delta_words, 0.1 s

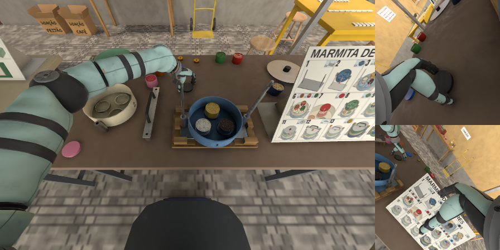R 410 99 180, 0 100 -1, -17 1 99, 81, tips 13 -10 103, 18 89 104, 3 90 105. L -4 424 464, 1 100 1, -76 1 -65, 72, tips 13 3 104, 18 -81 105, 4 -81 105. Base. Head 0 43. Camera 436, 0 86 51, 100 0 0

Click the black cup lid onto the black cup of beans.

R right 0t500500500i500500500m500500500 L down 2 near 1 tipaway 0 close 2t500497500i500502500m500501500 B500500500
